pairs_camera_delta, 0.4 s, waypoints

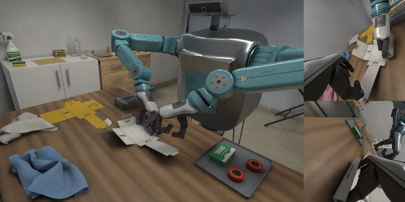R -26 104 735, -27 94 22, 57 34 -75, 56, tips 13 -3 124, 14 94 125, 6 44 73. L 43 110 558, -17 91 39, 98 18 2, 18, tips 17 -23 106, 17 -69 107, 6 -43 74. Base. Camera 408, 3 -91 -40

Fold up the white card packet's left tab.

R: position x=-1 y=+5 z=+2 rotation rx=+0.2 ry=+0.1 rz=-0.1 grip=-2 thumb thumb_x=+2 thumb_y=+1 thumb_z=+0 index index_x=+1 index_y=+0 index_z=+0 middle middle_x=+0 middle_y=+0 middle_z=+0 | L: position x=+8 y=+7 z=-14 rotation rx=+1.8 ry=+13.8 rz=+9.6 grip=+1 thumb thumb_x=+0 thumb_y=+0 thumb_z=+0 index index_x=+0 index_y=-2 index_z=+1 middle middle_x=+0 middle_y=+0 middle_z=+0 | base forward=+0 left=+0 turn_left=+0.0
